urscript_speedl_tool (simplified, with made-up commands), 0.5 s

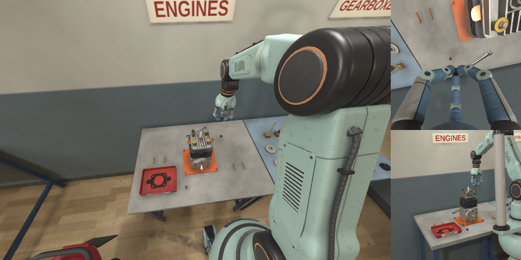R 137 476 481, 0 100 0, -79 0 62, 7, tips 0 -11 146, 9 6 146, -12 7 146. Base. Head -8 50. Camera 744, 0 77 64, 100 0 0

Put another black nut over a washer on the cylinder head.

speedl(in_tool([0.160, 0.031, -0.096, 0.01, 0.00, 0.02]), a=5)
rq_move(255)
set_thumb([0.000, 0.000, 0.000])
set_index([0.000, 0.000, 0.000])
set_middle([0.000, 0.000, 0.000])
set_base([0.000, 0.000, 0.000])
set_head([0.00, 0.00])
